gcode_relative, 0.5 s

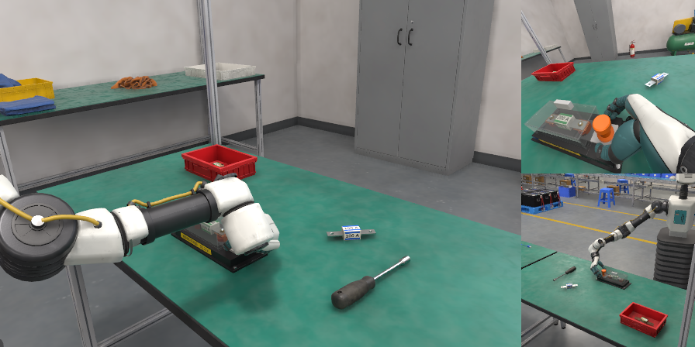R 517 -465 43, 18 71 -68, 97 -25 1, 54, tips 15 13 124, 24 81 125, 6 83 126, -10 41 65, -22 40 59. Base. Camera -160 -979 513, 78 52 -35, 54 -84 -4

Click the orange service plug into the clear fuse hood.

G91 G1 X-2.9 Y-14.3 Z49.2 A0.0 B0.0 C0.0 S80.7
M100 (thumb) 0.0 -13.6 0.0
M100 (index) 0.1 14.2 0.1
M100 (middle) 1.2 15.6 -0.4
M100 (little) 0.9 -1.1 0.6
